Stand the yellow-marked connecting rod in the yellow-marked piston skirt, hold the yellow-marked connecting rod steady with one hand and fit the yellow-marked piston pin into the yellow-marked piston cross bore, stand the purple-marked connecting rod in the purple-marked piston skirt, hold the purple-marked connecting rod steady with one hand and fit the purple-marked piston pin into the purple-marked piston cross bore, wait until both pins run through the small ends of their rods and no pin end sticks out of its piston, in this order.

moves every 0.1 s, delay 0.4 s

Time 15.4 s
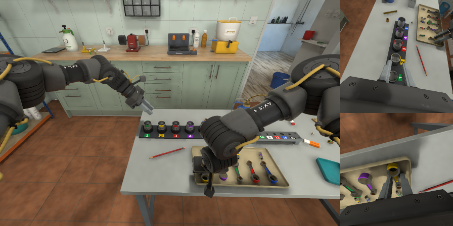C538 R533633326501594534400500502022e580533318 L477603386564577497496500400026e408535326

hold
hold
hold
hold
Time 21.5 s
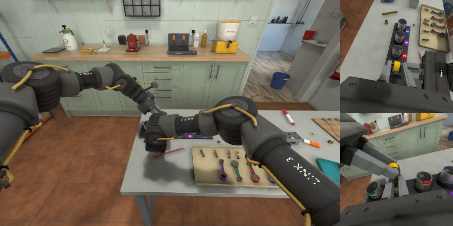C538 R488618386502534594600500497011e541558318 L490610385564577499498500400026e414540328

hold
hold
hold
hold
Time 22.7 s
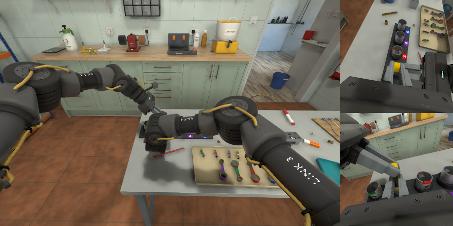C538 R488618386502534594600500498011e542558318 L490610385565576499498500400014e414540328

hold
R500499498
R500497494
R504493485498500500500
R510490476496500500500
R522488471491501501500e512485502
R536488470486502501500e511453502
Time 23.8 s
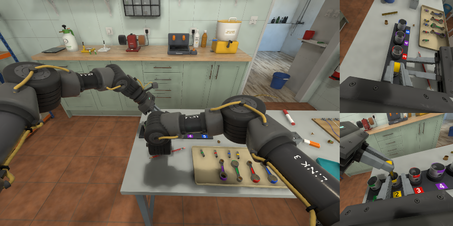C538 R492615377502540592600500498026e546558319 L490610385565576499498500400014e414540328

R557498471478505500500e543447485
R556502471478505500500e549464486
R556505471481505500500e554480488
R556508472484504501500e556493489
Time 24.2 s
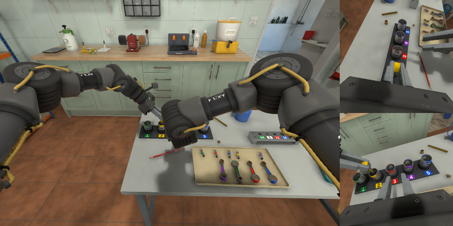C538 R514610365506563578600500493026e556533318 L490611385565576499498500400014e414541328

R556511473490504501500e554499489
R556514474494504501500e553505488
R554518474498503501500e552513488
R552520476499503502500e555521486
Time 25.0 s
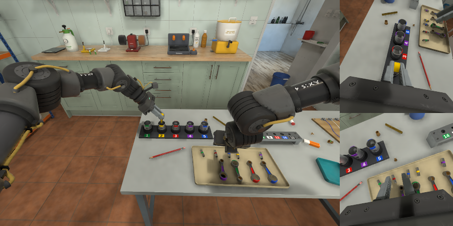C538 R557616344511585552599498483029e596520309 L490610385565576499498500400014e414540328

R506502496
hold
hold
hold
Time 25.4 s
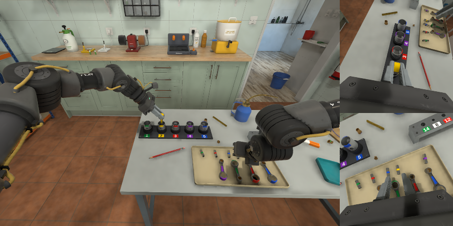C538 R572621338511585552598500480029e614527302 L490610385565576499498500400014e414540328

hold
hold
L500499500
hold
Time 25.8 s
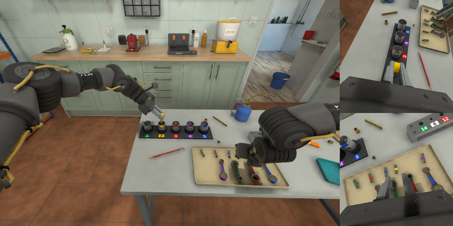C538 R573622337511585552598500480029e616528301 L490610385565576499498500400014e414540328

hold
R500501501500500500493 L500499499
R500502501
R501506503
R501511506
R502517509
R502520510
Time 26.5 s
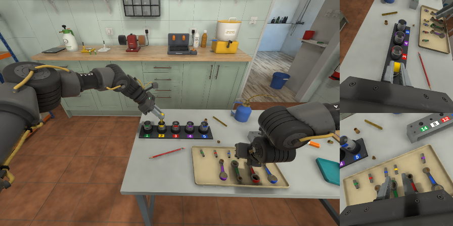C538 R573622337511585552598500480029e616528301 L490610385565576499498500400014e414540328

R502518510
R502515508
R501510505
R501506503
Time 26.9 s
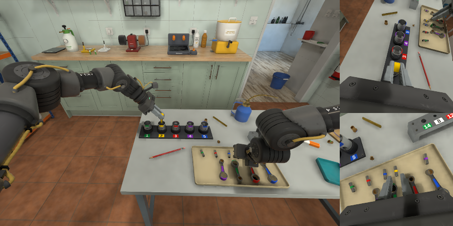C538 R574626340511585552598500480022e616532302 L490610385565576499498500400014e414540328

hold
hold
hold
R500500499500500500484
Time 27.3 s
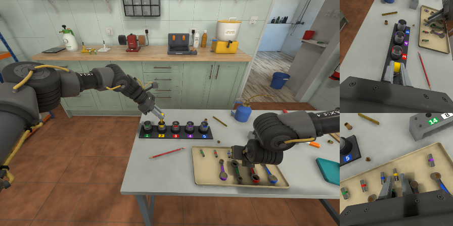C538 R574632343511585552598500480022e617538303 L490610385565576499498500400014e414540328

hold
R500500500
hold
hold
hold
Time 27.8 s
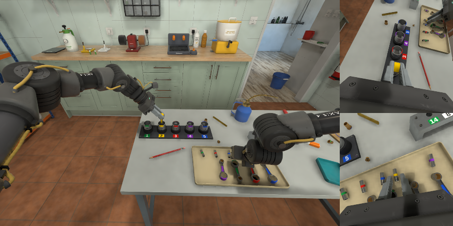C538 R575633343511585552598500480022e618538303 L490610385565576499498500400014e414540328

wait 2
R500496499
R499491500
R496482501500500501500e495484499
R490475502
R476475506500499502500
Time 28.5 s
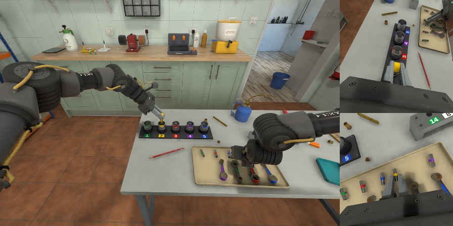C538 R575633343511585552598500480011e618538303 L490610385565576499498500400014e414540328

R461481510500498503500
R449488514500497504500
R443492515501496505500e460494519
R442495515501496505500e459497518 L500500500
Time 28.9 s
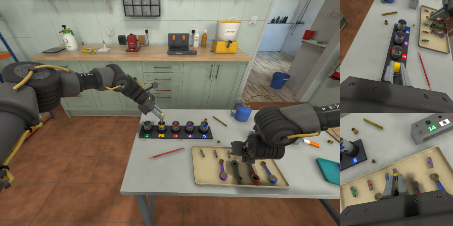C538 R572625344510585552598501480011e616533303 L490610385565576499498500400014e414540328

R442496515501496506500e460500516
R441498515500497506500
R441500515501497506500
R442502515501496505500
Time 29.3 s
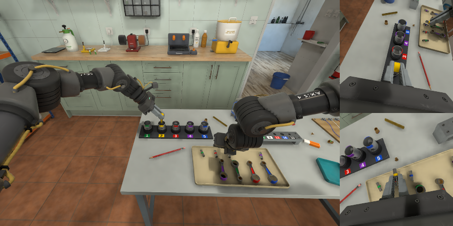C538 R552621349503585552599506484011e603529309 L490610385565576499498500400014e414540328

R442502515501496505500
R442504515501496505500e460511509
R441505515501497506500e459511507
R442506514501496505500
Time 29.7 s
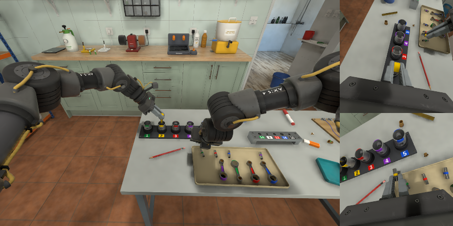C538 R529621355494585553598514488011e587530315 L490610385565576499498500400014e414540328

R445506514501496505500
R454506514502497504500
R465506515501498504500
R480504516
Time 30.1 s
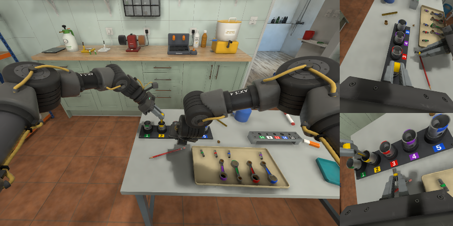C538 R509622360487584553598520493011e571534319 L490610385565576499498500400014e414540328

R493503518
R500502515
R501502509
R500501504501500500500
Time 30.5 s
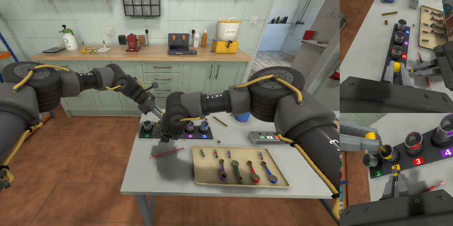C538 R489625367480583553597525497011e558540320 L490610385565576499498500400014e414540328

hold
hold
hold
hold
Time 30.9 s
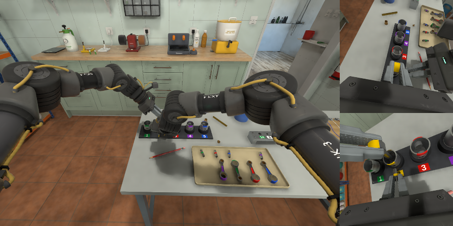C538 R488626372479582553597526497011e556543320 L490610385565576499498500400014e414540328

hold
R501499499
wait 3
R500500501
R500500502
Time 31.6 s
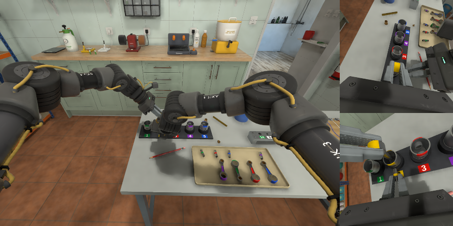C538 R488626372479582553597526497011e556543320 L490610385565576499498500400014e414540328

R500500503 L500500500
R500500503
R500500503
R500500503
R500500503
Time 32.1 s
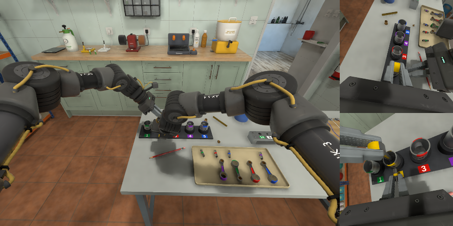C538 R488626372479582553597526497011e556543320 L490610385565576499498500400014e414540328

R500500503
R500499504 L500500500
R501499504
R500500504 L500500501
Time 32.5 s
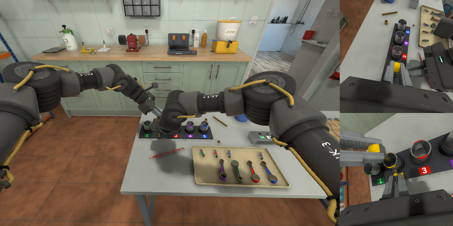C538 R488626374479582553597526497011e556543320 L490610385565576499498500400014e414540328

R500500505
R500499505
R501499506
R500500505
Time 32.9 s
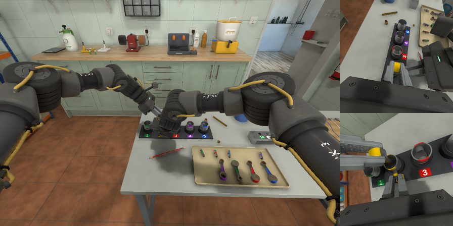C538 R488626375479582553597526497011e556543320 L490610385565576499498500400014e414540328

R500500505
R500500503
L500500500
hold
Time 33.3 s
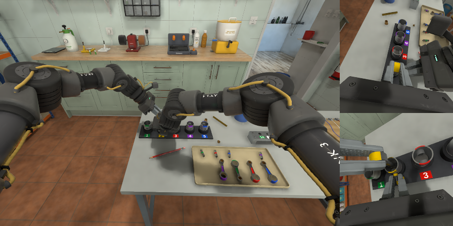C538 R488626377479582553597526497011e555544320 L490610385565576499498500400014e415540328

hold
hold
R500500500500500499514
R500500500500500499507
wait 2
